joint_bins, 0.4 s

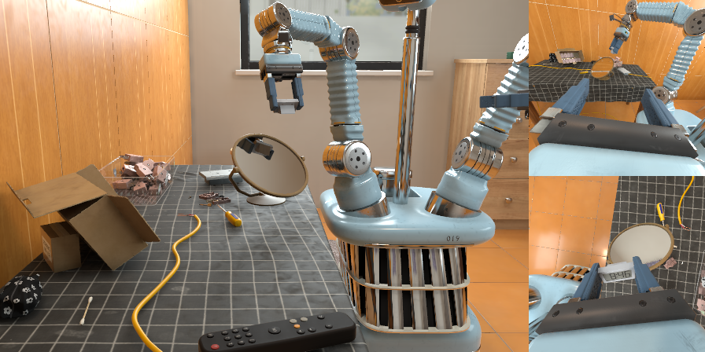R joints 60 -21 23 94 16 78 120, 364 -407 225, 44 14 -89, 31 -95 0, 56. L joints -1 3 -3 112 65 88 60, 393 76 235, -11 -99 -7, -99 11 -9, 94. Torso joints 202. Camera 1548 -466 326, -97 1 -23, 0 100 0

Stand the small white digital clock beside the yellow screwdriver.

134 184 192 73 72 118 210 124 128 128 128 128 128 128 128 255 128
